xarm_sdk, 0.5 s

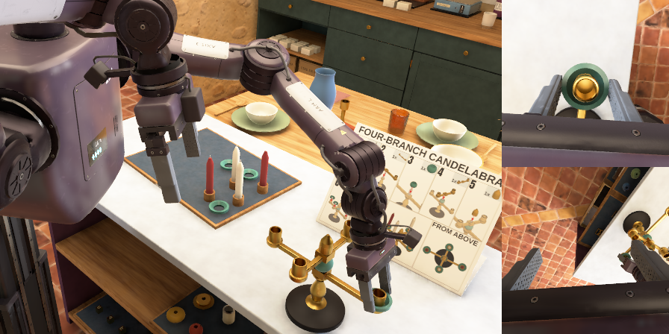R 298 -116 494, 20 0 -98, 0 100 0, 110. L 647 54 141, 28 -19 -94, -56 -83 0, 56. Base. Camera 446 -691 866, -8 85 -52, 99 13 6
right.set_servo_cartesian([298.1, -116.3, 494.4, -179.9, 11.3, -180.0])
right.set_gripper_position(850)
left.set_servo_cartesian([647.2, 53.7, 141.4, -179.9, -20.0, -34.0])
left.set_gripper_position(430)
base.move(0.0, 0.0, 0.0)

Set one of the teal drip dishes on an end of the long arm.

right.set_servo_cartesian([297.9, -116.3, 494.4, -179.8, 11.3, -179.9])
left.set_servo_cartesian([647.0, 54.2, 141.4, -179.9, -20.0, -34.0])
left.set_gripper_position(545)
